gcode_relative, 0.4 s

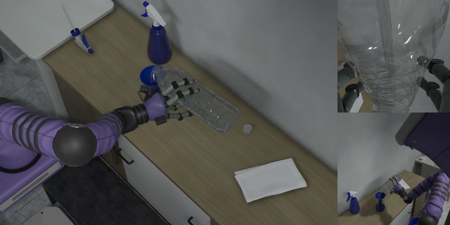R 534 -277 209, 94 -34 -2, 1 -5 100, 77, tips 19 -50 147, 18 43 147, -18 44 147, -18 -50 147. Camera -142 -1020 1552, 36 45 -82, 74 -68 -6

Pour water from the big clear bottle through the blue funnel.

G91 G1 X0.0 Y0.0 Z1.3 A0.0 B0.0 C0.0 S62.3
